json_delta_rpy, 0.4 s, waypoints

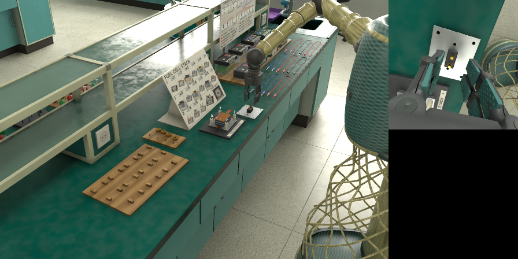R 545 -441 922, 0 0 -100, -89 46 0, 40. Base. Camera 675 1483 1934, 8 -84 -53, -100 -9 0

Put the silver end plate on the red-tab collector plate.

{"arm": {"position": {"x": 5.9, "y": -0.4, "z": -59.9}, "rotation": {"roll": -0.1, "pitch": 0.0, "yaw": 1.0}}, "base": {"forward": -0.1, "left": 0.0, "turn_left": 0.0}}
